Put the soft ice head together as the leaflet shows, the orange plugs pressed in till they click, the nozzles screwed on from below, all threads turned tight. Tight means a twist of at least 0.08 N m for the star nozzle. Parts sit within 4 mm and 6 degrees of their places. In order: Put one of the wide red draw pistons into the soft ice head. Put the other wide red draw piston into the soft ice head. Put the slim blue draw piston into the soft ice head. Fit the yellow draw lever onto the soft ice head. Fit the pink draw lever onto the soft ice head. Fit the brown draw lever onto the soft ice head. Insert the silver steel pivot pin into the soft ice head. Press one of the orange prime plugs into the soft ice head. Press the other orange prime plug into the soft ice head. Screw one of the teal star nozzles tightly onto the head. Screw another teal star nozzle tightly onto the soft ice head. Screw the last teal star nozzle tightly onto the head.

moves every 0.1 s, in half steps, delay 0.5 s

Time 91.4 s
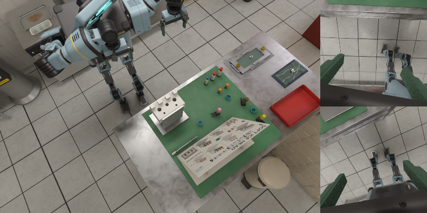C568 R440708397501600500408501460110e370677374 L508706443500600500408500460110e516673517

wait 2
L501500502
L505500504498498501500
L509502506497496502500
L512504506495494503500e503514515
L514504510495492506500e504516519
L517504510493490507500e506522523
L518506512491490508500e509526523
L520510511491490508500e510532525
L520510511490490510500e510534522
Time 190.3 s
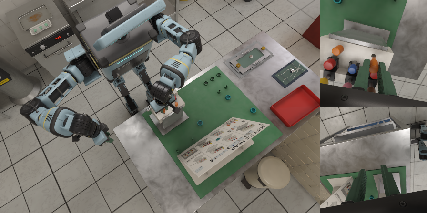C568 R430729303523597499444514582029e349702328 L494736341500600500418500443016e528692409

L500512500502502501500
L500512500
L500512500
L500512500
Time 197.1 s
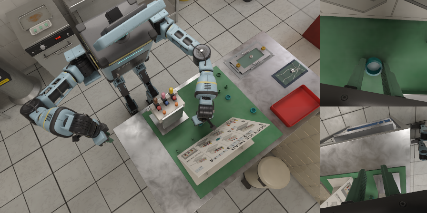C568 R429729303523597499444514582029e349702328 L547792339500600500408500460030e546724416

L498462496
hold
L500500500
hold
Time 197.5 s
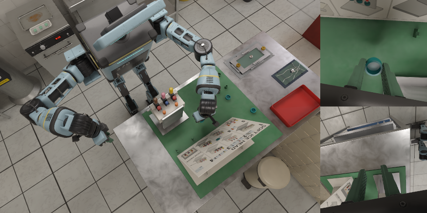C568 R429729303523597499444514582029e349702328 L547772340500600500408500460030e547713417

hold
B499502500
B497506500
B494512500
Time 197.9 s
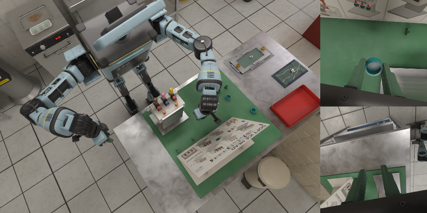C568 R429729303523597499444514582029e349702328 L547765340500600500409500459030e546711417

B491516500
B489520499
B487524499
B486527499
B484531500
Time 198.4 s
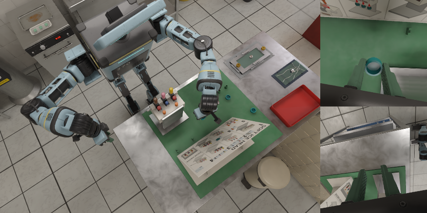C568 R430729305523597500444513582029e351702330 L548765341500600500409500459030e547711419

B483534499
B482535499
B481536499
B480537499
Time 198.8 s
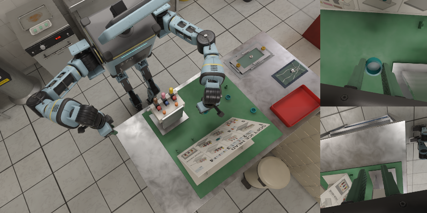C568 R435729314523597499444514582029e354702337 L552765350500600500409500459030e551711426

B480538499
B480538499
B481536499
B482535499
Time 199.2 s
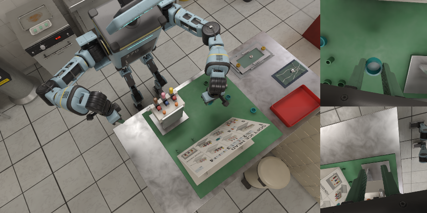C568 R442729329523597499444514582029e361702351 L560765364500600500409500460030e558711440

B483533500
B484531500
B485528499
B487525499
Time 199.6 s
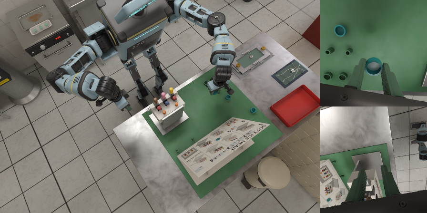C568 R451729347523597499445514582029e371702372 L569765383500600500408500460030e569711459

B489521500
B491516500
B494512499
B496508499
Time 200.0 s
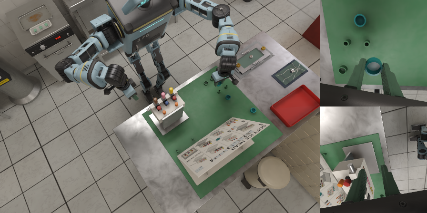C568 R458729360523597499445514582029e378702386 L576765396500600500408500460030e576711473

hold
hold
hold
hold
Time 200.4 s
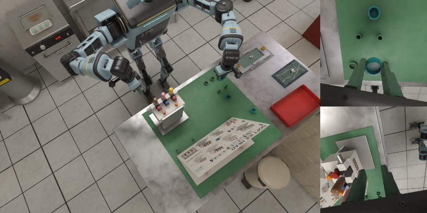C568 R462729368523597499445514582029e382702393 L580765403500600500408500460030e580711480

hold
hold
R524520518507502488524 L466490498500502500500
R550540533514504473500 L430480497500504500500
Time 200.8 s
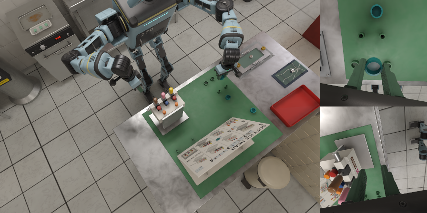C568 R462729368523597499445514582029e382702394 L580765403500600500408500460030e580711481

R565554543522506461500 L406474495500506500500
R573556550528508450500 L397474493500506500500
R578558554533508441500 L394474493500506500500e469478477
R578554554535510436500 L396474495502508501500e463474475
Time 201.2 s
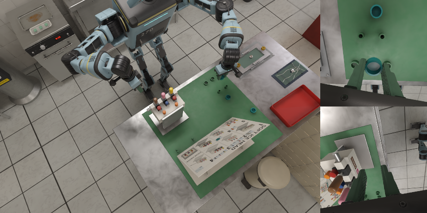C568 R464730370526597501446514583029e382703394 L578764404500600500408500461030e580711481

R578550554536510431500 L394472496502508501500
R576548552536510434500 L394474496500508500500
R570542544534510440500e499556502 L404474494500508500500
R559538538529508446500e510558498 L414480494500506500500
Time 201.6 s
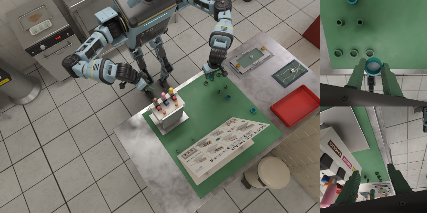C568 R480742380557581516455514588053e377714394 L556759402501600500406500465030e575707477

R557538534524508452500e522572495 L421480495499504502500
R557538534523508459500e534590497 L423484496499504502500
R559532533519508464500e539600503 L427488497500504500500
R555522524513506475500 L442506499502504501500
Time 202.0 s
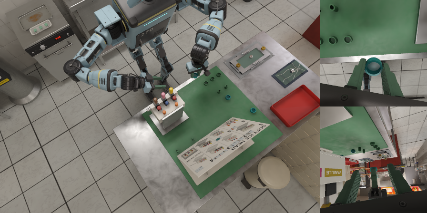C568 R496752391587540527467508594053e374726396 L534753401501600500404501471030e566703471

R549510519507504485500 L458520497
R531502510 L480520499
R512502505501500498500
L500500500
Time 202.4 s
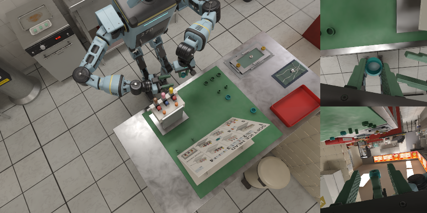C568 R508760398596507526473502596053e380744395 L517750400500600500404500474030e557701466

hold
hold
hold
L500516500
